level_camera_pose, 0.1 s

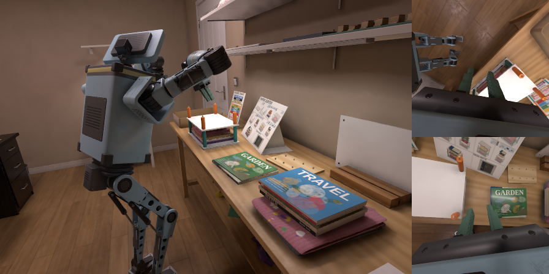R 8 207 1328, 46 89 2, 56 -27 -78, 30. L -315 193 1604, 1 100 0, 68 -1 73, 30. Base. Camera 535, -2 31 95, 100 7 0
R502552582546589502556473422030 L421548651501600500568499573030 B500500500

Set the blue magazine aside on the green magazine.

B500473485
